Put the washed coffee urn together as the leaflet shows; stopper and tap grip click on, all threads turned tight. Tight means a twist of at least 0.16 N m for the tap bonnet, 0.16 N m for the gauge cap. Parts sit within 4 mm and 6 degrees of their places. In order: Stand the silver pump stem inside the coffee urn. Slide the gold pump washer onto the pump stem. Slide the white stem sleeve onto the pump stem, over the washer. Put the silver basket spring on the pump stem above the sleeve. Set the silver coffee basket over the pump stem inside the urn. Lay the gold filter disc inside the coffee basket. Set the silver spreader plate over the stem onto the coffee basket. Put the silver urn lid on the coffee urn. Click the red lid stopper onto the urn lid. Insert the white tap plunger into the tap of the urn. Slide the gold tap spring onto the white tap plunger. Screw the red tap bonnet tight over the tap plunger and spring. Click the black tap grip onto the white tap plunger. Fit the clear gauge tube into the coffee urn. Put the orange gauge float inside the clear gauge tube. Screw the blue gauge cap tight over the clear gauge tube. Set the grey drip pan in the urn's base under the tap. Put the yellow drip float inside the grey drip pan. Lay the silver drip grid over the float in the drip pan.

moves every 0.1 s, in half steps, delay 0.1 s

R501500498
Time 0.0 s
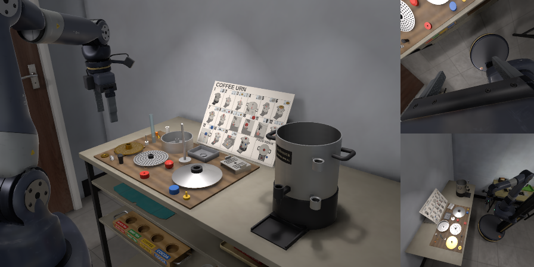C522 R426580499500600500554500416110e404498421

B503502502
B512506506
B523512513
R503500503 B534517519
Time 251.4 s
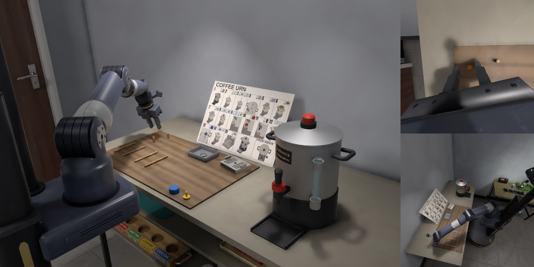C522 R432654664517594530587500451037e417570567

hold
hold
R501516498502500500500
R503532497
R501534496
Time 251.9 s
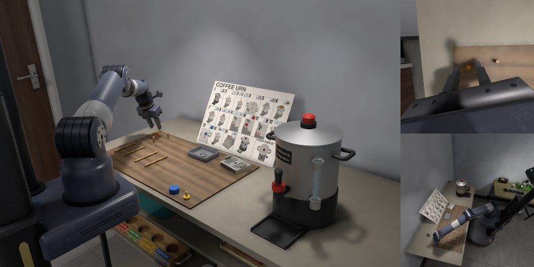C522 R432655664517594530587500451037e417570567

R499524496
R500510498
hold
hold
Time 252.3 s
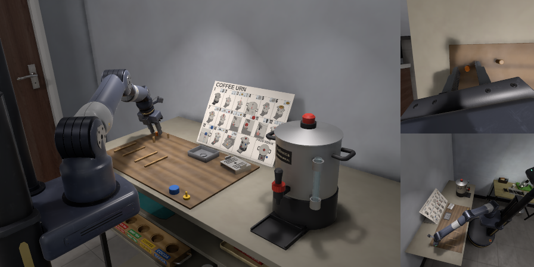C522 R432661664517594530587500451037e417573568

R499498496500500500495
hold
R500498498500500500495
hold
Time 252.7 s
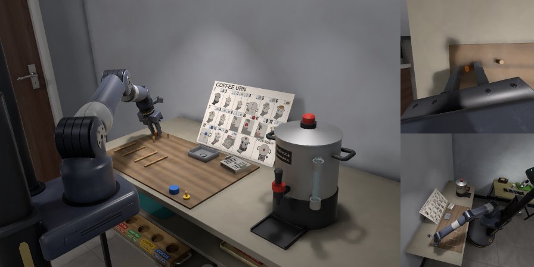C522 R432661664517594530587500451032e417573568

R501498498500500500495
hold
R501498498502500500495
hold
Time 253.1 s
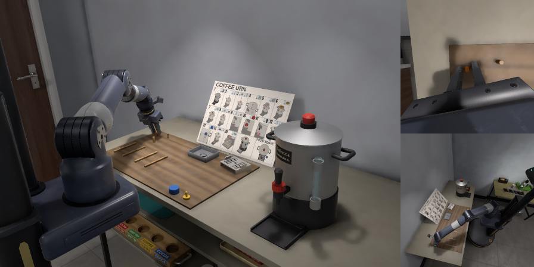C522 R432661664517594530587500451020e417573568

R499496496500500500495
hold
R500498498500500500496
hold
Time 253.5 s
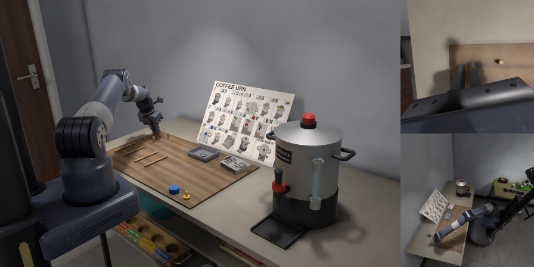C522 R432661664517594530587500451014e417573568

R500498498500500500497
hold
R500498498500500500497
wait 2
R505470488
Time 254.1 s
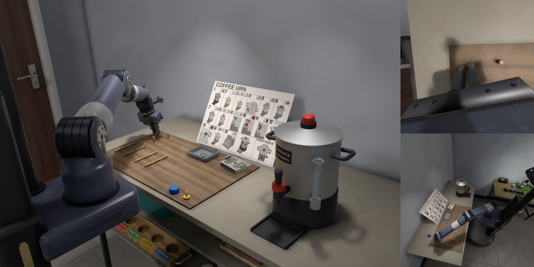C522 R432661664517594530587500451011e417573568

R513446476
R531442451
R547458423
R554462408
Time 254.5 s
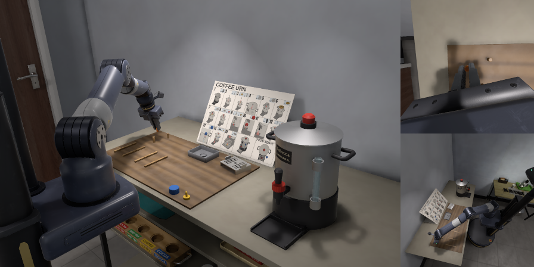C522 R437652657517594530587500451011e421555563

R555462406
R553464407
R554464408
R555464406
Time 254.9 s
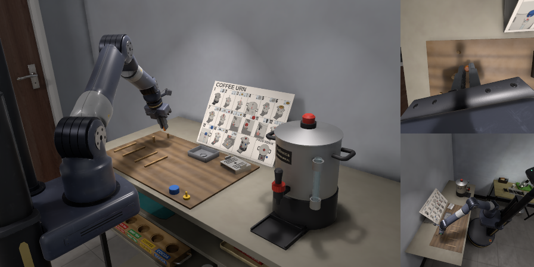C522 R447645639517594531587500451011e425540554

R556464408
R556464408
R554464408500500502500
R554464408
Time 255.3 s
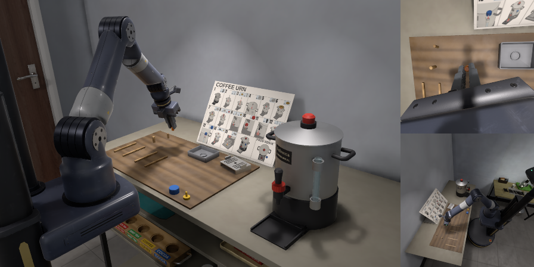C522 R461636617517594531587500452011e433522538

R554464410
R556464408
R556464408
R556464410
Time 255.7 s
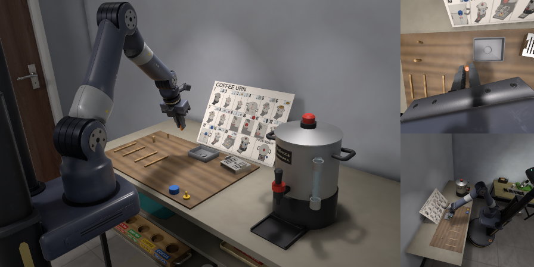C522 R473629598516594531588501452011e436513524

R556464408
R554466408
R556464408
R554464410
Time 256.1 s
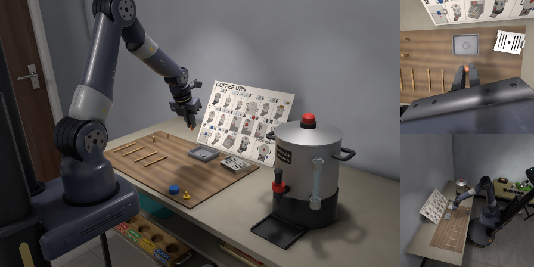C522 R483622580516594531588501452011e438508514

R554466410
R556466408
R554466408
R554464410498500500500
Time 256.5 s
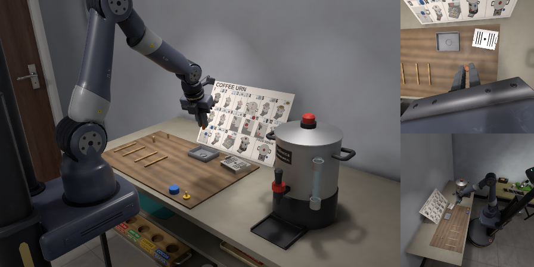C522 R497614558516594532588501452011e438503498

R554464410
R554466410
R556466410
R555466412
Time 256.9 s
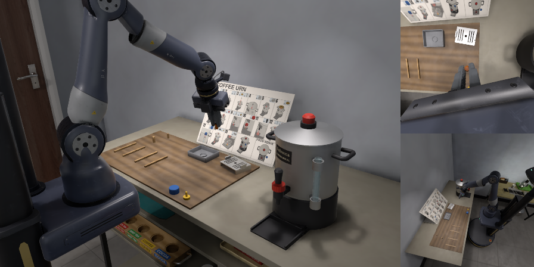C522 R507607541516594531588501452011e438501492

R555466412
R556466410
R554466410
R554466410
